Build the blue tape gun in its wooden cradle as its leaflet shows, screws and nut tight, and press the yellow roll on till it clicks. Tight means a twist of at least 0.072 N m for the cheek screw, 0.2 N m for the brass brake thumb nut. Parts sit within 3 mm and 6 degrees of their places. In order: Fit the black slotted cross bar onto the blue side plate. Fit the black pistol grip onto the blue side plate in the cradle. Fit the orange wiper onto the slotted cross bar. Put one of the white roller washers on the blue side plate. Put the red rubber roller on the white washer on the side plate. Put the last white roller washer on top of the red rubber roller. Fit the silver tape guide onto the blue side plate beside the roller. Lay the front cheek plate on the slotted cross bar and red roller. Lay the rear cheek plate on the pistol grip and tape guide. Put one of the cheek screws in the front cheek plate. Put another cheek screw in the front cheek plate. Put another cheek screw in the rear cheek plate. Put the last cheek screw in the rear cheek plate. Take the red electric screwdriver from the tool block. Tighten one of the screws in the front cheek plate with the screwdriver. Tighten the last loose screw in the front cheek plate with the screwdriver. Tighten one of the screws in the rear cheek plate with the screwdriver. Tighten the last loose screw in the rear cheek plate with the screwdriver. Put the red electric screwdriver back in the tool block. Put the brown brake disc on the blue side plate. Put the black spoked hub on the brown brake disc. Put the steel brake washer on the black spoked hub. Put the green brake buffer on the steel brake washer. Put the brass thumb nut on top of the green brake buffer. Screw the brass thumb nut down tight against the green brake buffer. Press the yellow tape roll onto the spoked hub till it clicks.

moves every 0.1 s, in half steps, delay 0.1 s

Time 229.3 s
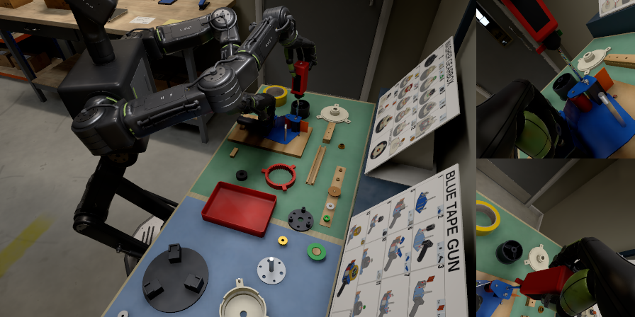C544 R542635489515598488560501580036t514520624i522569625m505571625r487572622l473586610e484601410 L520682487525594525436535432000t521456580i517449625m506457575r490460566l478461560e482607522

hold
hold
hold
hold
hold
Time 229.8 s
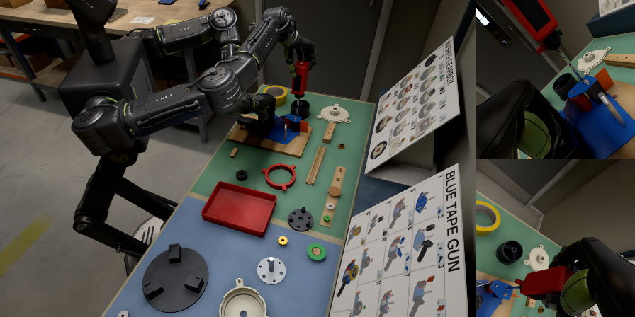C544 R542635489515598488559500581036t513520624i522569625m505571625r487573622l473586610e484601410 L520682487525594525436535432000t521456580i517450625m506457575r490460566l478461560e482607522

Rt514546480i498476492
hold
hold
hold
hold
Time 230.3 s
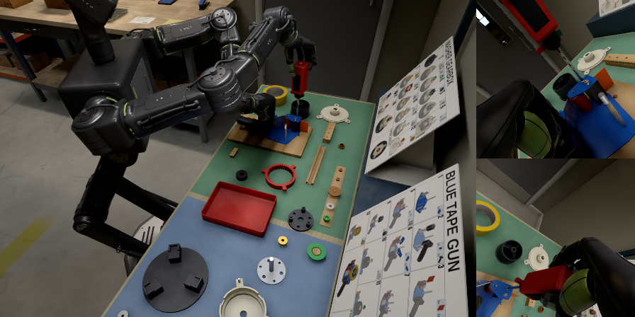C544 R542635489515598488560501580036t516520624i522570625m505571625r487571621l473586610e484601410 L520682487525594525436535432000t521456580i517450625m506457575r490460566l478461560e482607522

hold
hold
hold
hold
hold
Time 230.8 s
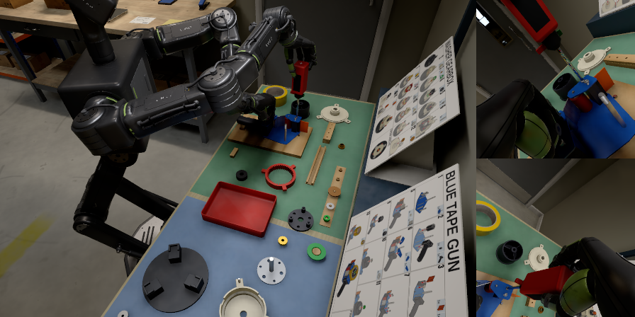C544 R542635489515598488559501580036t515520624i522570625m505571625r487572622l473586610e484601410 L520682487525594525436535432000t521456580i517450625m506457575r490460566l478461560e482607522

hold
hold
R500500497
R499494499
R500490500500500500500
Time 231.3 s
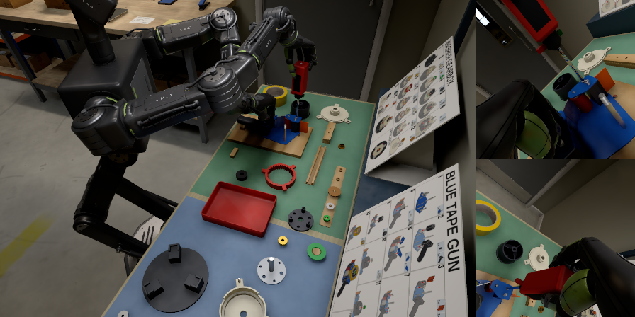C544 R542635489515598488559501580036t515520624i522570625m505571625r487572622l473586610e484601410 L520682487525594525436535432000t521456580i517450625m506457575r490460566l478461560e482607522

R499486499500494500500
R496484498501490499500t507545480i498474490r501495499
R494482500501486499500
R494482500501482499500t503543481i499472490r501496499 Li499495501
R496484498501480499500e499492499
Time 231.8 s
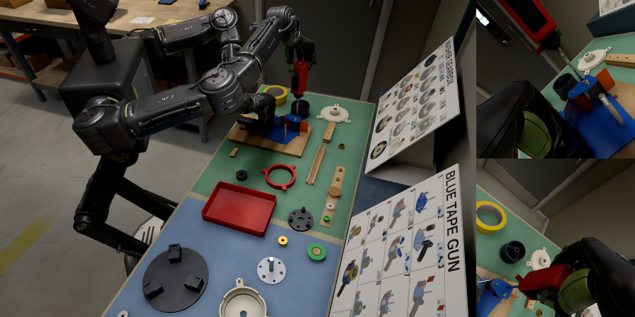C544 R542634488516598489551502586035t524522624i521572626m504570625r488568621l473586610e484601409 L520682487524594525436535432000t521456580i517450625m506457575r490460566l478461560e481607522

R496484498501480499500t499543482m500487495e499492499
R496496496500480500500e503504503 Li499495501
R497502497500478500500t496543482m500488495r500498500
R499502496500478500500
R497498497500478500500e500502503
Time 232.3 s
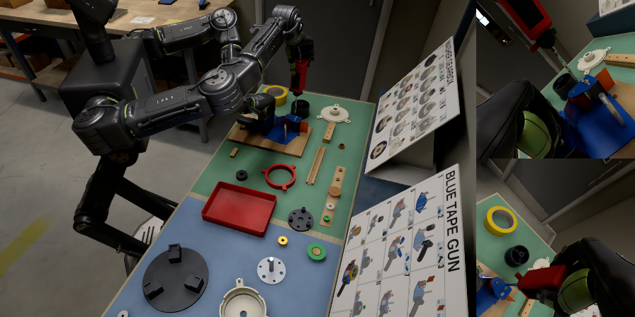C544 R541633488519598493532501595035t524521624i521572626m504569625r488567621l473586610e484601408 L520682487525594525436535432000t521456580i517450625m506457575r490460566l478461560e482607522

R496498498499476501500t496543482r500496499e497494508 Li499495501
R497496497500476500500
R497496497500480500500e499500511
R496498498500488500500t496543482r501496499
hold
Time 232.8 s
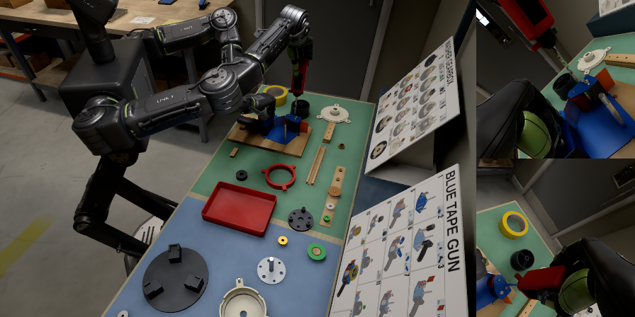C544 R541633488519598497513501599035t521521624i521572626m504570625r488568621l473586610e484602410 L520682487525594525436535432000t521456580i517450625m506457575r490460566l478461560e482607522

hold
R499496499500500500500
hold
Rt497544482
R497496500500502500500
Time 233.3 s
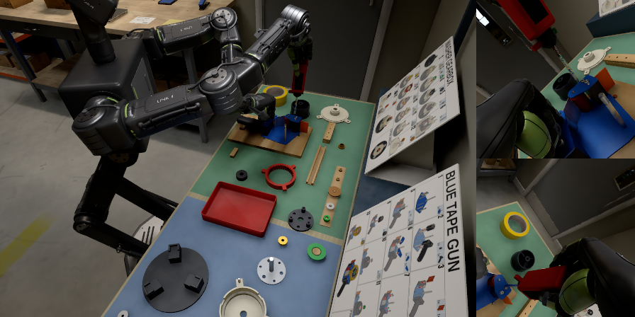C544 R541633488520598497512501599036t519521624i522571626m504570625r488569622l473586610e484602410 L520682487524594525436535432000t521456580i517450625m506457575r490460566l478461560e481607522

R497490500499518499500
R499484499497536497500
R499482499499546496500
R496486496499548496500e492464494
R496490493496550496500e486460499
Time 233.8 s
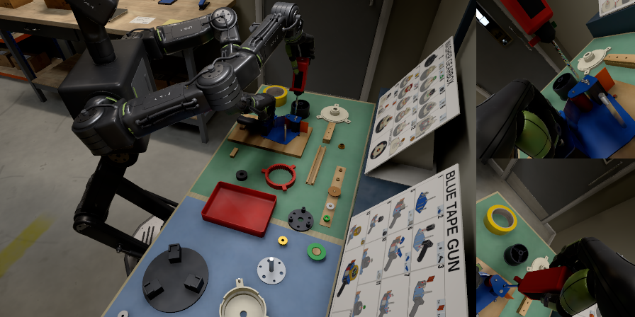C544 R541631487519598490538502593036t515520624i522570625m504571625r488570622l473586610e483598408 L520682487524594525436535432000t521456580i517450625m506457575r490460566l478461560e481607522

R496492490496548496500
R496496496499528499500 Li499495501
R499496499500510500500
R499498499
hold
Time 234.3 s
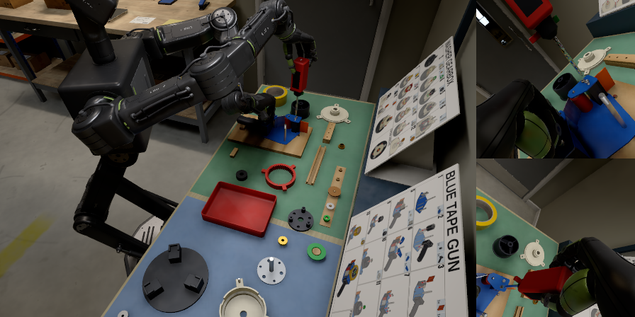C544 R541630486517597483562503579036t515520624i522570625m504571625r488570622l473586610e481591409 L520682487525594525436535432000t521456580i517450625m506457575r490460566l478461560e482607522

hold
R496500498
R496506498
R496508498
R497506500
R497504500
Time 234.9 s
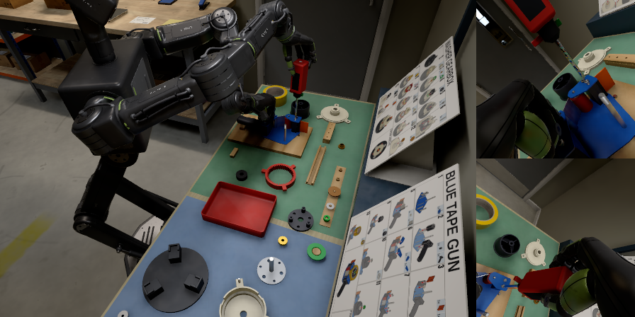C544 R540632485517597483561503579036t515520625i522570625m504571625r488570622l473586610e481592408 L520682487524594525436535432000t521456580i517450625m506457575r490460566l478461560e482607522

R497504500
R499502499
R499500499
hold
hold
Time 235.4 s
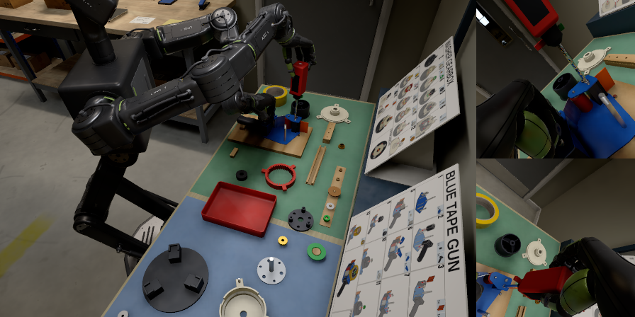C544 R540633485517597483561503579036t515520624i522570625m504571625r488570622l473586610e482592407 L520682487525594525436535432000t521456580i517450625m506457575r490460566l478461560e482607522

R499494501
R499490501
R496490501t502545481i498474491m501486495r501494499
R492494500
R493500498
R497502500
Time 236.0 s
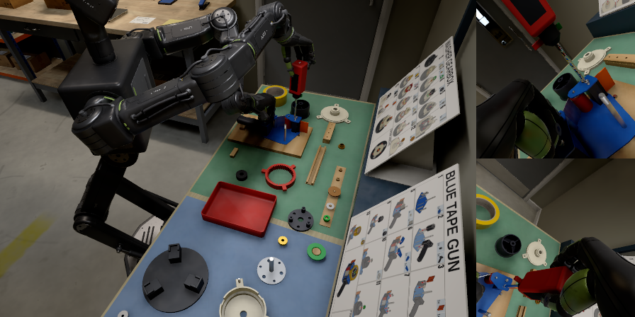C544 R539633486517597483561503579036t515520624i520570625m504571625r489570622l473586610e481592407 L520682487524594525436535432000t521456580i517450625m506457575r490460566l478461560e482607522

R499504501
R497502500
hold
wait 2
R500496500
R500492500
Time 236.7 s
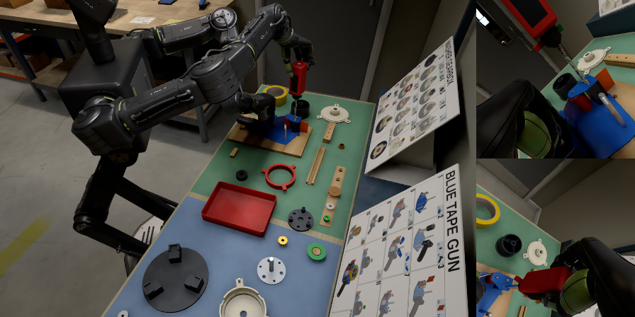C544 R539633486517597483561503579036t515520624i520570625m504571625r489570622l473586610e482592407 L520682487525594525436535432000t521456580i517449625m506457575r490460566l478461560e482607522

R500492500
R501492499
R501498499
R500502500
R497504500
